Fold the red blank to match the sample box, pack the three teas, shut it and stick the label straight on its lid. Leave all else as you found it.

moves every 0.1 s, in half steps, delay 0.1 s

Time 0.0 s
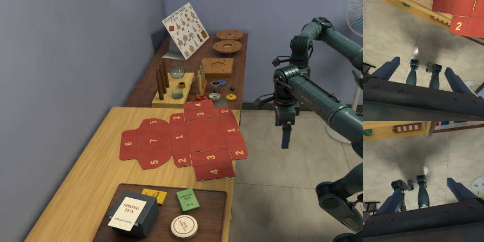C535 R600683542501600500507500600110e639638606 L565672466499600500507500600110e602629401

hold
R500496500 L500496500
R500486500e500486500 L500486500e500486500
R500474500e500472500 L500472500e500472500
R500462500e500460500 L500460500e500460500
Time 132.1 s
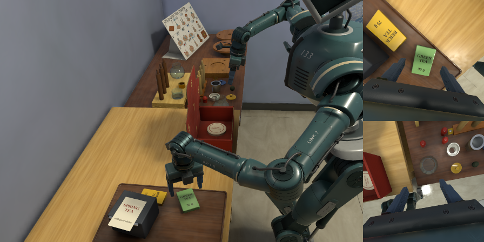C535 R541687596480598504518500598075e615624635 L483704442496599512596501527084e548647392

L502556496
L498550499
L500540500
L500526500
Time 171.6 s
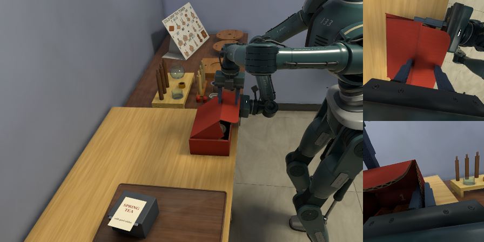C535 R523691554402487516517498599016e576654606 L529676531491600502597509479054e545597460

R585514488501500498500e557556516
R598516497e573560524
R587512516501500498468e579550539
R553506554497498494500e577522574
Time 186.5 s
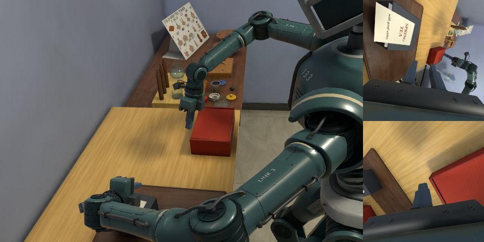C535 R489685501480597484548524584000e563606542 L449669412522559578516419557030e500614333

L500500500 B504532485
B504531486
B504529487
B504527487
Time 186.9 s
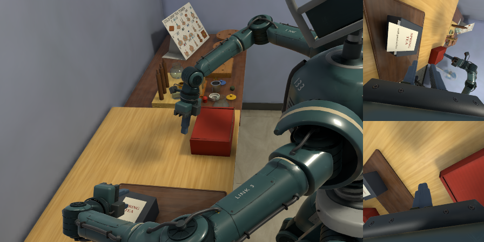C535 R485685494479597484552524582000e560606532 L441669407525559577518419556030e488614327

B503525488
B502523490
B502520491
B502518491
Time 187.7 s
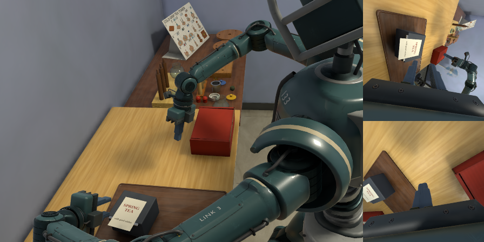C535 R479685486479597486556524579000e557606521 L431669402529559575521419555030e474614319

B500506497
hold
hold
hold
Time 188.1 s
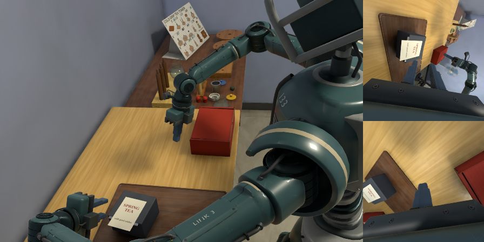C535 R478685485479597486557524579000e556606520 L430669401530559575522419555030e473614318

L500528496511500497503
L500556487522498491500e504552505
L502570483526498489500e506572510
L502564483525498491500e509570514
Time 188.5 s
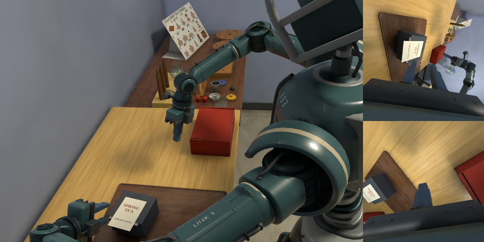C535 R478685485478597486557524579000e556606520 L430675400531552580519415548033e473619319

L503540490516500495500
hold
hold
L500500500
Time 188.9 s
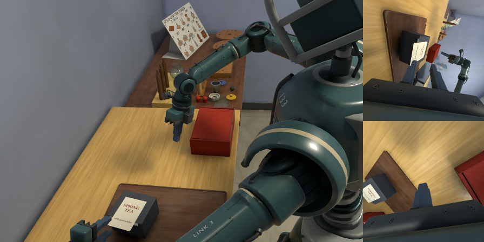C535 R478685485479597486557524579000e556606520 L430684398533541585515409538033e474629322

L500504500500500500500
L502522505508500497500e502528514
L503542511514500494500e502556530
L506552514517500493500e504566540
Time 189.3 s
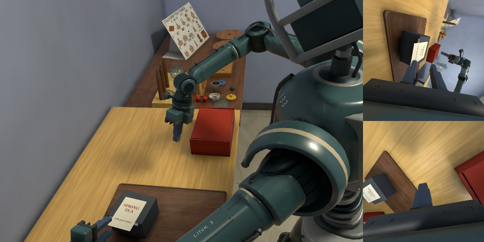C535 R478685485478597486557524579000e556606520 L430685398533539586515408536033e474631323

L507548517516500495500e505558543
L510532523509500496500e506542532
L511520531e507528517
L512512533500500500500e507520508
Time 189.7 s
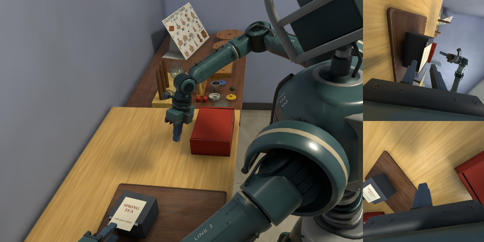C535 R478685485479597486557524579000e556606520 L432695403535527589510404526033e476644331

L513510531500500500487e508518506
L508502520e506512501
L503496508e504506497
hold
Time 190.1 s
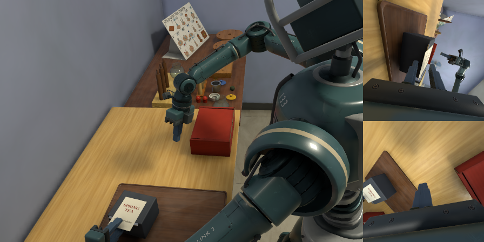C535 R478685485479597486557524579000e556606520 L435696408535527589510404526020e477647332

L500498500
hold
L500500500500500500480
hold
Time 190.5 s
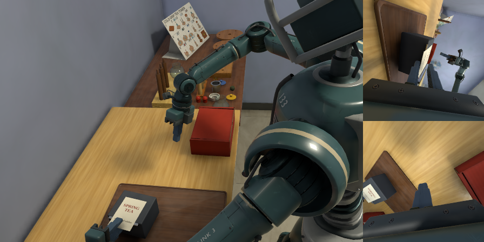C535 R478685485479597486557524579000e556606520 L435696408535528589510404526018e477647332

hold
hold
hold
hold
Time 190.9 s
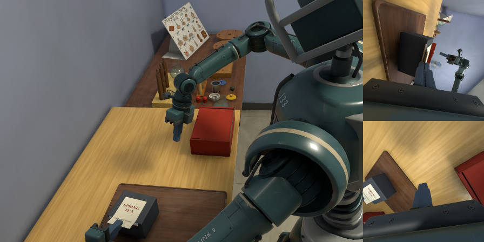C535 R478685485478597486557524579000e556606520 L435695408535527590510404525000e477647332

hold
L500504500
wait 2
L499486497500500500500
L497468494503500499500e509496482
L496456491e509498478
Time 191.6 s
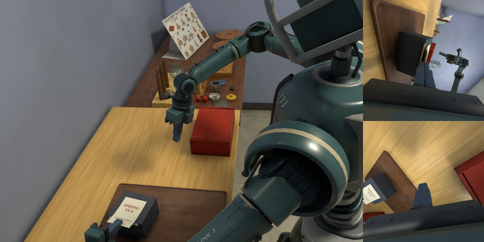C535 R478685485479597486557524579000e556606520 L434692408535526590510403524000e477646330

L498454490504500497500e508498480
L497454492e507496481
L497458492504500497500e507498486
L498474495
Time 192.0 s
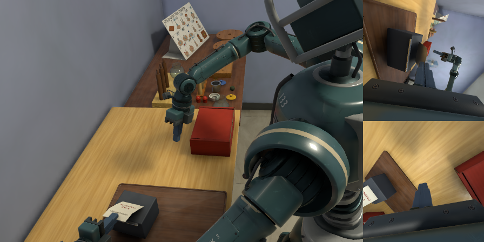C535 R478685485479597486557524579000e556606520 L434683406536523590508403522000e479646326

hold
hold
L500500500502500501500
hold
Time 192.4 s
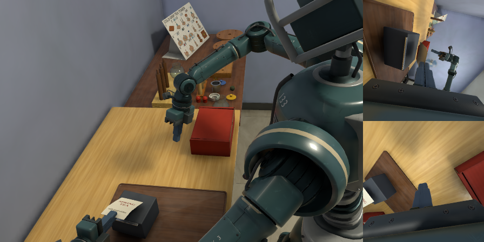C535 R478685485479597486557524579000e556606520 L434682406536523591508403521000e479646326

hold
hold
B500498500
B500494500
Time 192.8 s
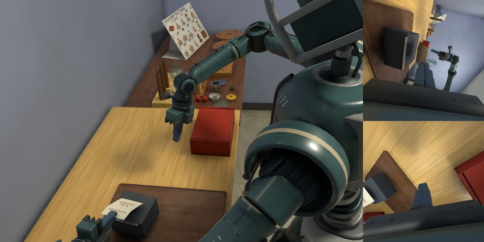C535 R478685485479597486557524579000e556606520 L434682406536522591508403521000e479646326

B500490500
L499498502 B500486500
B501482500
B501478500
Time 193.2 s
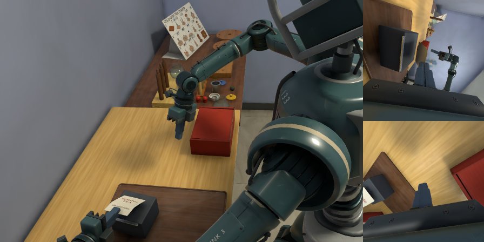C535 R481685489479597486557524579000e558606523 L436682410535522591508403521000e481646329

B501474499
B501471499
L502500501 B501468500
B501466500
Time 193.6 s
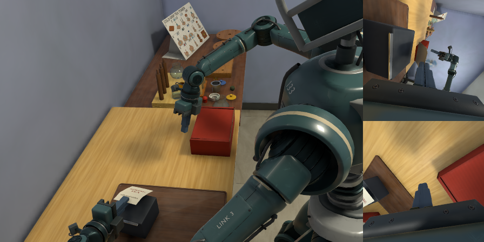C535 R488685501479597486557524579000e566606535 L443682421536522591508403521000e488646341

B501465500
B501463499
B501462499
B501461500
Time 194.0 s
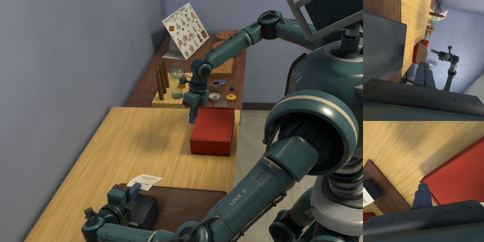C535 R496685514478597486557524578000e574606548 L451682435536522591508403521000e496646355

B501461500
B501461500
B501462499
B501464499
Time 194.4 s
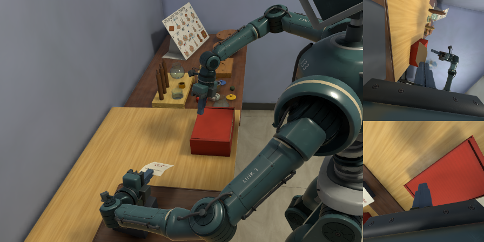C535 R504685529478597486557524578000e582606563 L459682449536522591508403521000e505646369

B501465500
B501467500
B501470500
B501473499
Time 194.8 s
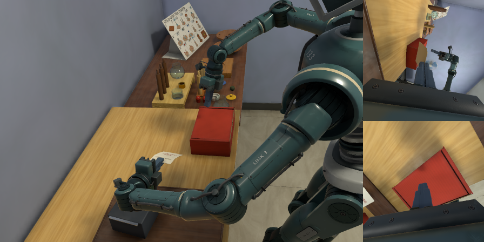C535 R511685540478597486557524578000e588606572 L466682460536522591508403521000e510646379

B501476500
B501480500
B500484500
B500488500
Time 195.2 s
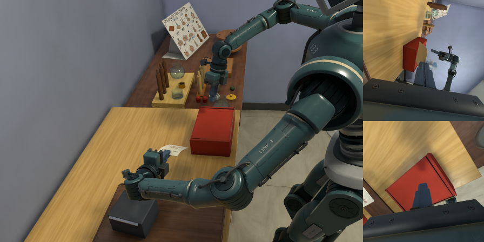C535 R516685549478597486557524578000e594606583 L471682470536522591508403521000e516646389

B500492500
B500496500
hold
hold
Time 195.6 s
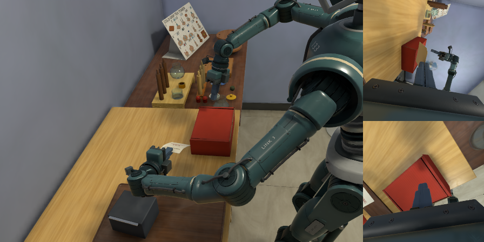C535 R517685550478597486557524578000e596606584 L472682471536522591508403521000e518646391

R494500512500476500500 L500498552502482501500e515520497
R486500527500452500500 L500494604503466499500
R484500535503442499500 L504492628503458499500
R486502531503446499500 L500492626503456499500
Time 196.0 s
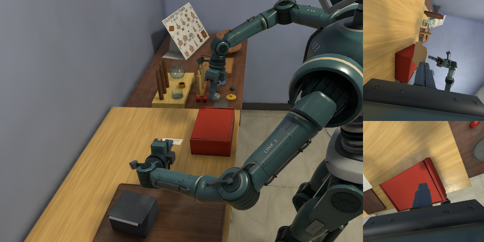C535 R515685555484597481534524591000e594609583 L472681488518521596504402521000e521650391

R491500518500466500500 L503492621504454500500
R496500507500486500500 L508494619504452500500
R499500502 L516494612504452500500e495514531
L523494604504450500500
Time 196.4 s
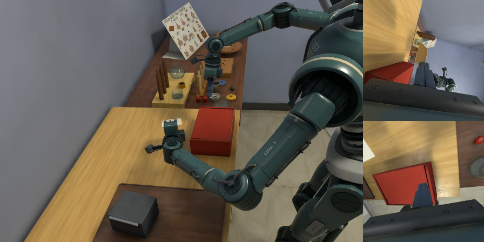C535 R514685557487597478519524595000e593611582 L474680513485519597498402518000e522656397

L529494587504450500500
L537494573506452501500e459474558
L542500558504452502500e479500566
L552504547502452501500e510538573
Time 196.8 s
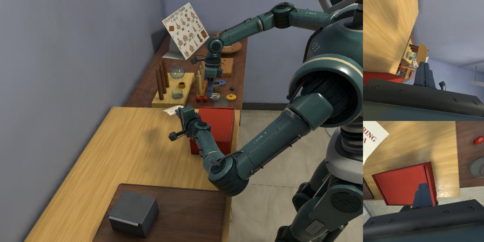C535 R514685557487597478519524595000e593611582 L480678528456515589494401514000e516652405

L557504534502452501500e534558574
L561508521502450501500e549566575
L569508506503450504500
L575512494503450504500
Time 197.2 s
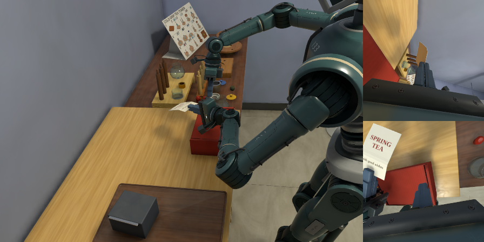C535 R514685557487597478519524595000e593611582 L495680535425513565491401509000e524665424

L579512482503450504500
L585514474501450503500e582548567
L591516468501450503500e585538567
L589516467501452503500e585530562
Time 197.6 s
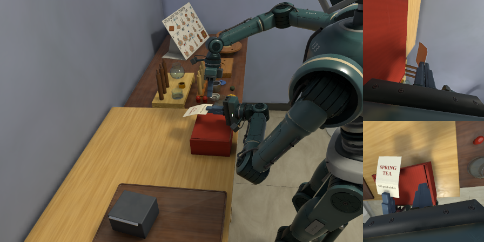C535 R514685557487597478519524595000e593611582 L513682530407510535491400504000e542676438

L557510478501468503500
L521504490
hold
hold
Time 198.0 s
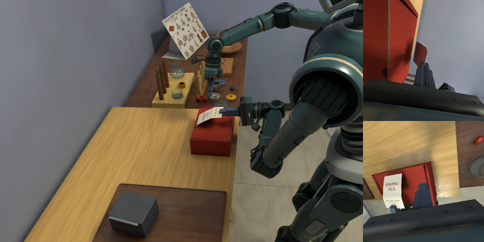C535 R514685557487597478519524595000e593611582 L521684527403509522492400502000e549678443

L500500500
hold
hold
R501500503 L499502502
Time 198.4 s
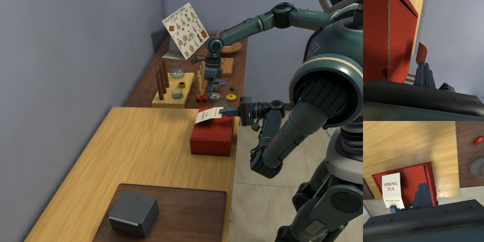C535 R514685557487597478519524595000e593611582 L521684527403509522492400502000e549678443

hold
hold
hold
L504516500
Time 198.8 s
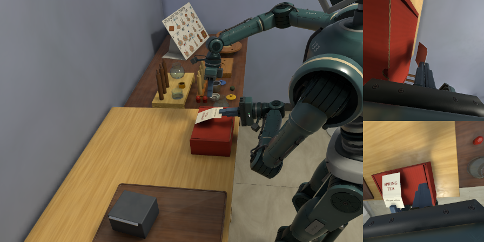C535 R514685557487597478519524595000e593611583 L521684527403509522492400502000e549678443

L507532499
L508540497
L507536499
L505524498
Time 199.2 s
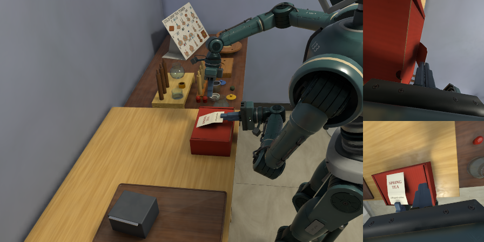C535 R514685557487597478519524595000e593611583 L522691527403508522492400502000e552679443

L503510499
hold
hold
L509500500
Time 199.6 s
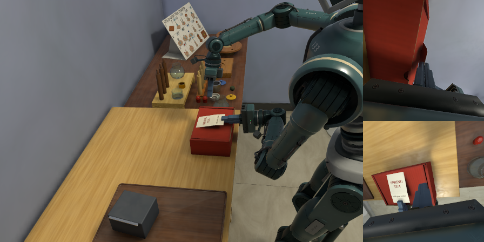C535 R514685557487597478519524595000e593611583 L522692527403509522492400502000e553680443

L519498498500498500500
L516498499
hold
hold
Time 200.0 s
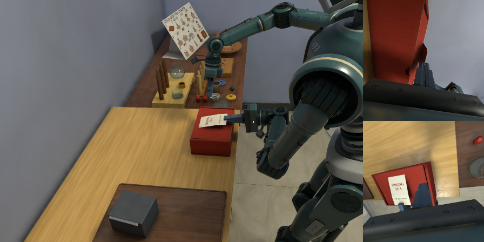C535 R514685557487597478519524595000e593611583 L525692527403508521492400502000e554680444

R488506467498498495500
R476512433497498492500e449504460 L502500501
R467516415497498489500
R468516418499498488500
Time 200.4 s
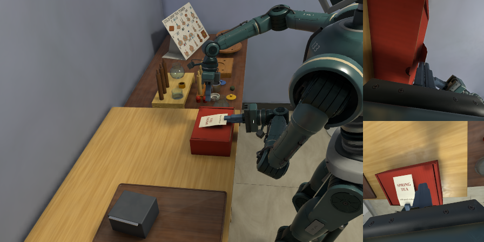C535 R511687549491597477519524595000e588612579 L525692527403508521492400502000e554680444

R472518420497498487500
R473520425497498489500
R485534447
R495542475499498497500
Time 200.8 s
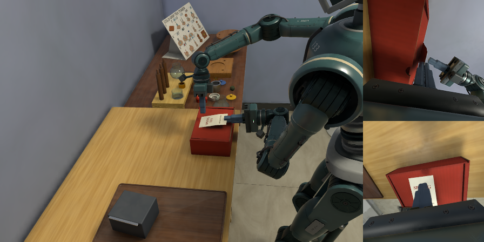C535 R505692531500597475520524595000e575618563 L525692527403509521492400502000e554680444

R501536494 L499500502
R499522497 L497500501
R498514499 L496500500
R500510500
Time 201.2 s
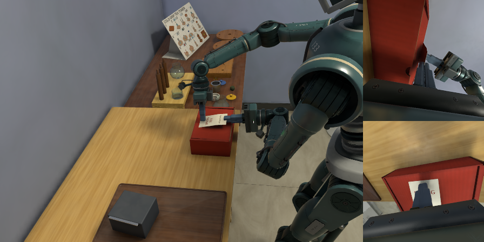C535 R505697530500597475519525595000e574621561 L525692527403509521492400502000e554680444

R499506502
hold
hold
R499506502
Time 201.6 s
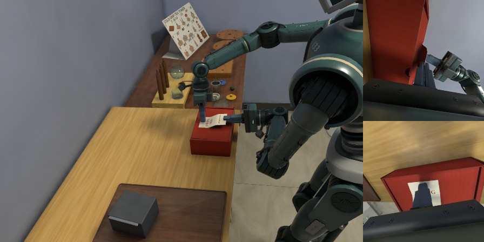C535 R505698530500597475519525595000e574622561 L525692527403509521492400502000e554680444

R499508502
hold
hold
hold
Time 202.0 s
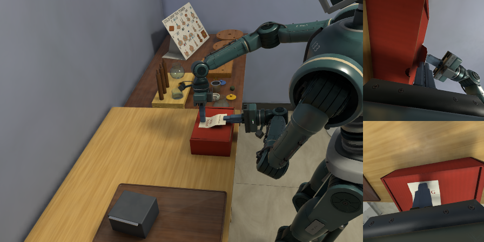C535 R505698530500597475519525595000e574622561 L524692527403509521492400502000e554680444

R499508502 L502500501500500500512
hold
hold
hold
hold
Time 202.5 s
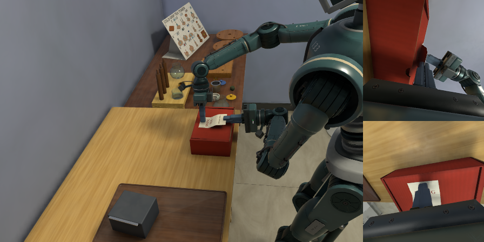C535 R505698530500597475519525595000e574622561 L525692527403509521492400502009e554680444

hold
L501500498
L515500497
L533498492
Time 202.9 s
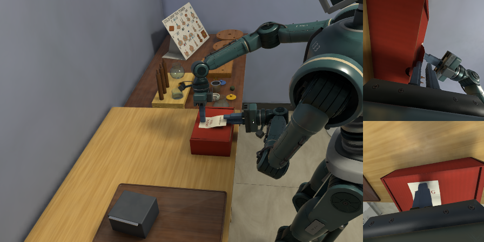C535 R505698530500597475519525595000e574622561 L525692527403508521492400502012e555680444

L553498489
L549502487
L535524484e515506492
L520542479e504504488
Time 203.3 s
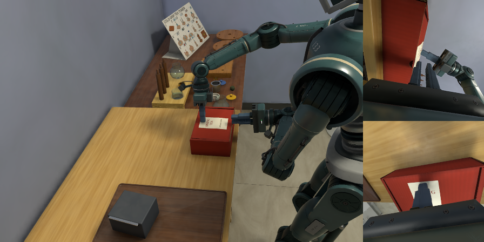C535 R505698530500597475519525595000e574622561 L535692524403509521492400502012e559682443

L502552479e499504484
Re498494499 L489546483501500498500
L479528493
L474510502
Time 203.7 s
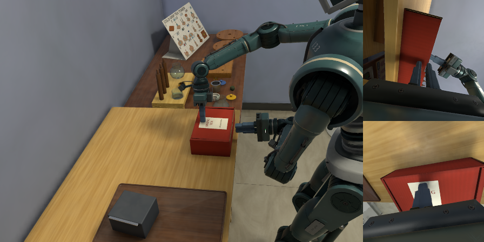C535 R505698530500597475519525595000e574621561 L535702520403509522491400502012e559683440

hold
hold
hold
R509508500502500501500
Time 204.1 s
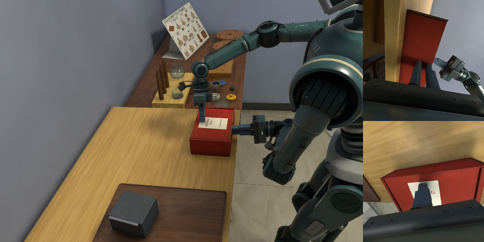C535 R504698531500597475519525595000e574621561 L532702521403509522491400501012e558683440

R520506497501500503500
R532508494501500503500
R538508492501500503500
R539508491501500503500
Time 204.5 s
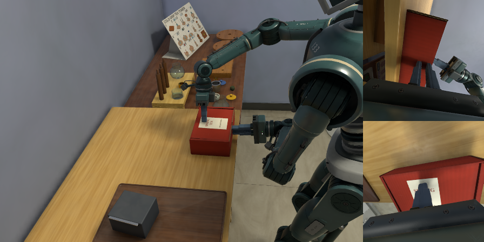C535 R507698530497597476519524595000e577619565 L532702521403509522491400501012e558683440

R537508490501500503500
R535506489502500505500
R535508489500500504500
R537508490500500504500
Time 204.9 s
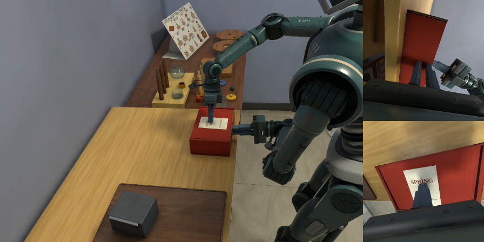C535 R514699529491597478518524596000e582617573 L532702521403509522491400501012e558683440

R536508492501500503500
R537508490501498503500
R537510490500498504500
R537510490500500504500
